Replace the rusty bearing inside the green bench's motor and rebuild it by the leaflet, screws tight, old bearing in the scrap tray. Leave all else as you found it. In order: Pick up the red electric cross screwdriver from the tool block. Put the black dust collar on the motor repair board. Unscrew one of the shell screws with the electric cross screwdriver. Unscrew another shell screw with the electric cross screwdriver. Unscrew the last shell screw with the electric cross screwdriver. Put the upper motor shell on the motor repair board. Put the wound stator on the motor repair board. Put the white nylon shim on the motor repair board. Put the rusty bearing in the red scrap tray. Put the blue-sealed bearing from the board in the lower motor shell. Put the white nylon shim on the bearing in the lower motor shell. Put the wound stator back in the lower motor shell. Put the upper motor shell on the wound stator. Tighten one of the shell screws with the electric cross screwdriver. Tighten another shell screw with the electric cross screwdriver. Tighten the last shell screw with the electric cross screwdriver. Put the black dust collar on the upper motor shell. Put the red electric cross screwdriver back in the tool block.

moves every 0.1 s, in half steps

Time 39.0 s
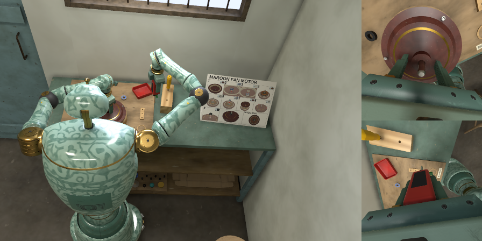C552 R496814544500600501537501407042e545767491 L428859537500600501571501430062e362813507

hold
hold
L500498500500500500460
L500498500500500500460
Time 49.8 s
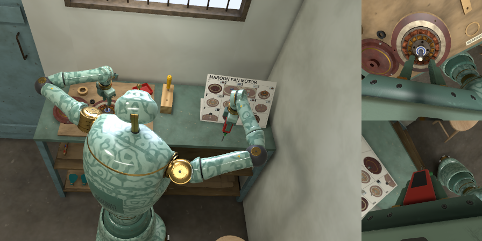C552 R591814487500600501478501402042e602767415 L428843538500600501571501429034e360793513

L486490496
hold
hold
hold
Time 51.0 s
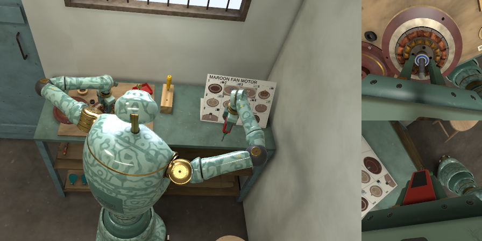C552 R591814487500600501478501402042e602767415 L428860538500600501571501430034e360796513

hold
L498498498500500500466
hold
hold
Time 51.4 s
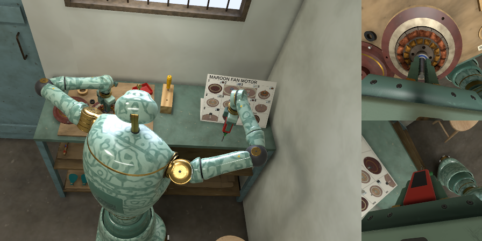C552 R591814487500600501478501402042e602767415 L428860538500600501571501430013e360796512

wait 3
L500500500502500500500
L500496500
L500476500
L496450504
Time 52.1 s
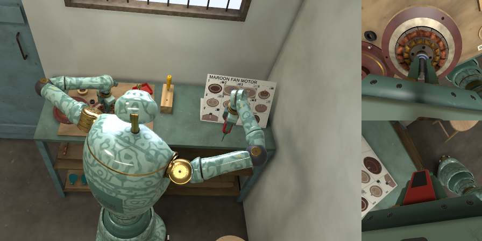C552 R591814487500600501478501402042e602767415 L428859538500600501571501430013e360795512

L486432514
L473430527
L452450550
L434460568
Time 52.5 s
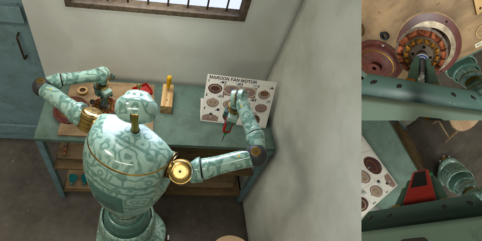C552 R591814487500600501478501402042e602767415 L423849544500600500571500429013e358792509

L424472574
L424480572
L424488572
L424488572
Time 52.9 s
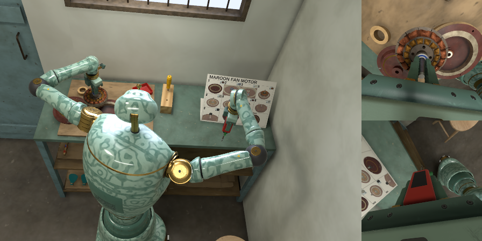C552 R590814487501600501478501402042e602767415 L407847560500600500571500429013e356790507

L426488572
L426486572
L426488572
L428494570502498500500
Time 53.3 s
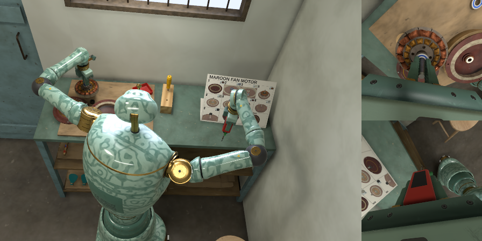C552 R590814487501600501478501402042e602767415 L391848577500600500571500429013e359792510

L440510558
L455526541
L479536521500500500500
L494534504
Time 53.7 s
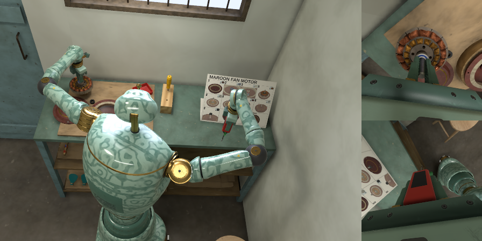C552 R590814487501600501478501402042e602767415 L381857587500600501571500430013e363797515

L502514496
hold
hold
L502484498
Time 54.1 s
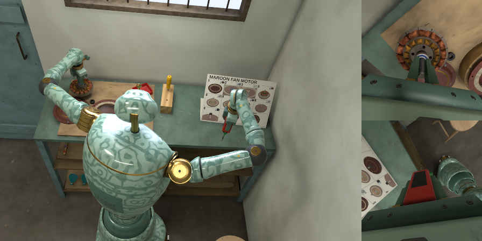C552 R590814487501600501478501402042e602767415 L381860587500600500571500430013e363798516

L502486498
L504488496
L506490496
L504496496
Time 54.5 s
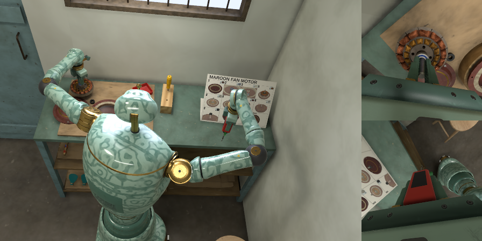C552 R590814487501600501478501402042e602767415 L382861587501600500571500430013e363798516

L502504496
L500506496
L500504496
L502496496
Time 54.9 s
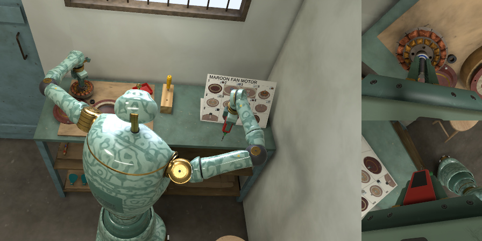C552 R590814487501600501478501402042e602767415 L382864587501600500571500430013e363799516

L502492496
hold
hold
L500486498500500500500
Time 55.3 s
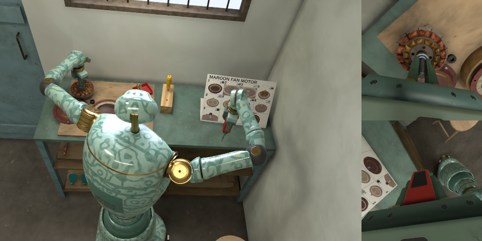C552 R590814487500600501478501402042e602767415 L382864587500600500571500430013e364799516

hold
hold
hold
L500496496500500500513
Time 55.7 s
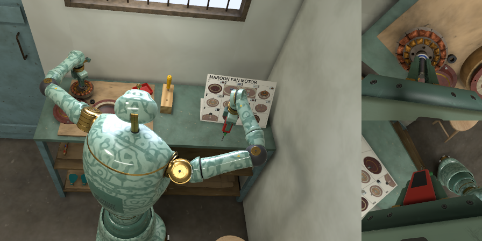C552 R590814487501600501478501402042e602767415 L382864587500600500571500430014e364799516

hold
hold
hold
L500502498500500500500
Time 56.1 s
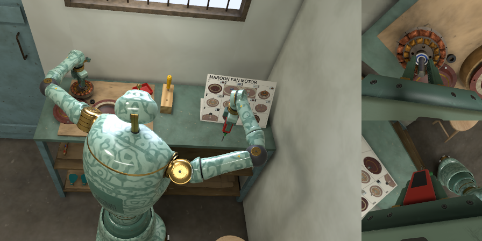C552 R591814487500600501478501402042e602767415 L382864587500600500571500430026e364799516

L502484498502500500500
L502460498
L500436498
L500422496500500498515
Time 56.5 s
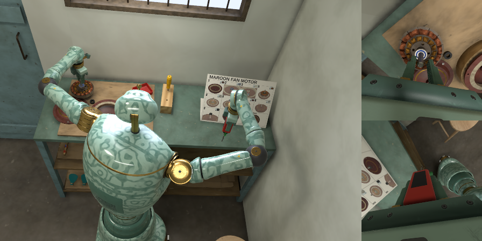C552 R591814487500600501478501402042e602767415 L382854586500600501571501430026e363797516

L513436484
L531466467
L550496448
L566520432
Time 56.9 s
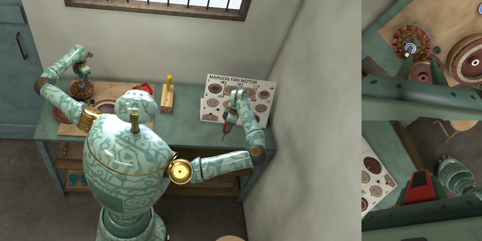C552 R591814487500600501478501402042e602767415 L390849578501600502571501430041e360793512

L574532424498502500500
L574534424
L576534424
L576534424
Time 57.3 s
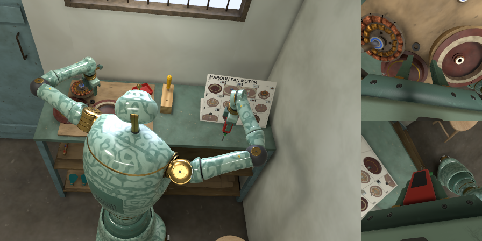C552 R591814487500600501478501402042e602767415 L406856562500600502571501429041e357791508

L573534422
L574536422
L574536424
L574536426
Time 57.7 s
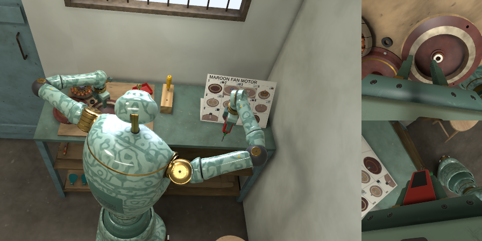C552 R591814487500600501478501402042e602767415 L421863546500600501571501429041e358793509

L560538438
L541540457
L521528475
L508510490
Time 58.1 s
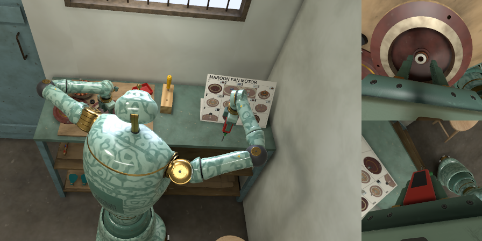C552 R591814487500600501478501402042e602767415 L429870538501600501571500429041e361799513

hold
hold
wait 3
L500500502
hold
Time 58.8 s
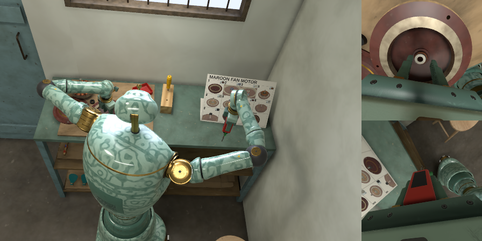C552 R591814487500600501478501402042e602767415 L429870538501600501571500429041e361799513

hold
hold
L494510498
L492522500
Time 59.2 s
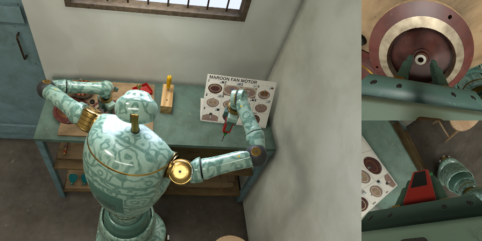C552 R591814487500600501478501402042e602767415 L428872538501600501571500429041e361799513

L494520500
L498510500
hold
hold
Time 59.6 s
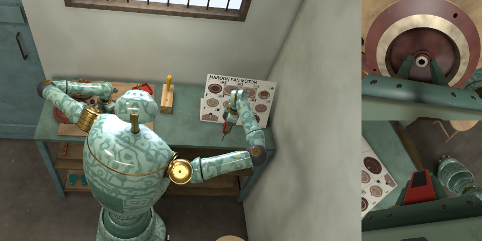C552 R591814487500600501478501402042e602767415 L428874538501600501571500429041e361800513

L498498498500500500460
L498498498500500500460
L500500500500500500473
L500500500
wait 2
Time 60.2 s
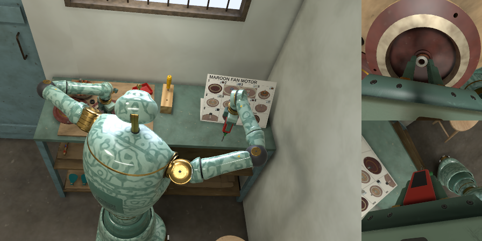C552 R591814487500600501478501402042e602767415 L428874538501600501571500429026e361800513

L504476508
L511454520
L523448543
L536456565e539522543
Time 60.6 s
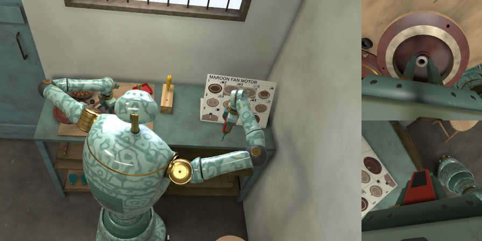C552 R591814487501600501478501402042e602767415 L430866543501600501571500429026e363800515

L543466581
L545476585
L543496579
L538518573502498500500
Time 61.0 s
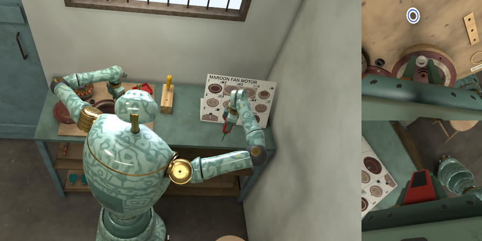C552 R591814487501600501478501402042e602767415 L440861560501600500571499429026e375807526

L528552555
L519576535
L509578518
L500568506
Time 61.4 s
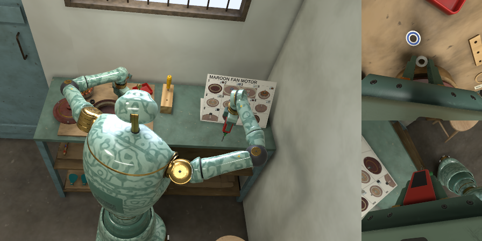C552 R591814487500600501478501402042e602767415 L445875569500600500571500430026e383814530

L498546500
L498524498
L500508498
hold
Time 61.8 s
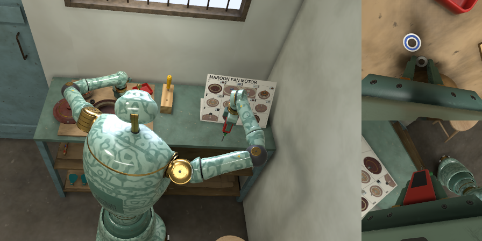C552 R591814487500600501478501402042e602767415 L445881569501600501571500430026e384817529

hold
L498500498500500500510
L498500498500500500504
L498498500500500500511
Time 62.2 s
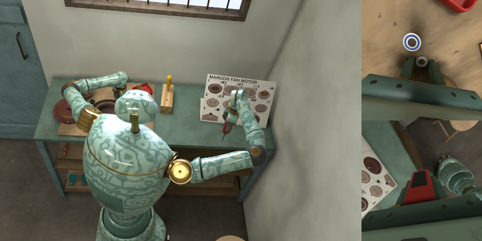C552 R591814487500600501478501402042e602767415 L445881569501600501571500430030e384817529

L500480500
L500458498500500500518
L496430492
L491414482
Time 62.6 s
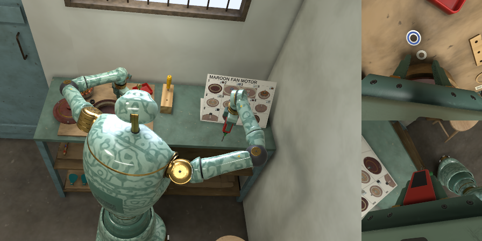C552 R591814487500600501478501402042e602767415 L444870568501600501571500430050e382814529

L481422463
L470444443
L460476425
L455506413
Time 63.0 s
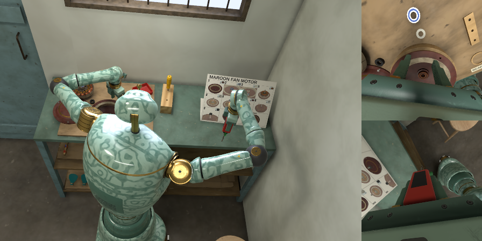C552 R591814487500600501478501402042e602767415 L438861555501600501571501430050e373805524

L453524409
L455532413
L466538431
L477538455
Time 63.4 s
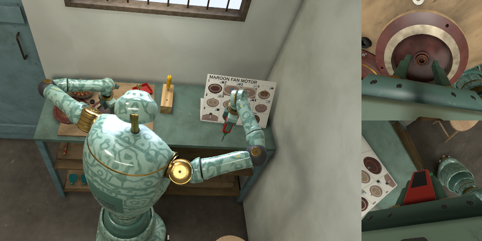C552 R591814487500600501478501403042e602767415 L429869539501600501571500430050e362799515

L487524476
L496508492
hold
hold
L498508500
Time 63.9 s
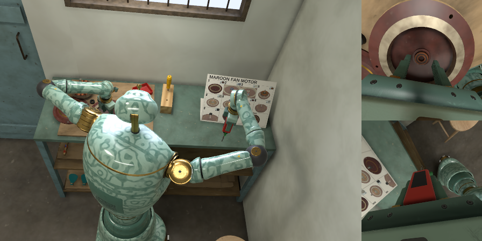C552 R591814487500600501478501402042e602767415 L428871538501600501571500430050e361799513

L498516500
L500520500
L500518498
L500512498
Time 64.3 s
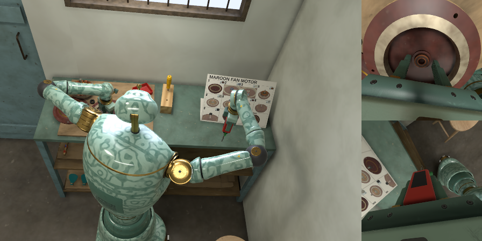C552 R591814487500600501478501402042e602767415 L428875538501600500571500430050e362800514

hold
hold
L500498500500500500460
L498498500500500500460
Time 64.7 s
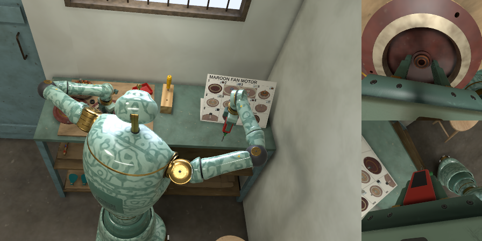C552 R591814487500600501478501402042e602767415 L428875538501600500571500430033e362800514

L498500500500500500467
L500500498
hold
hold
hold
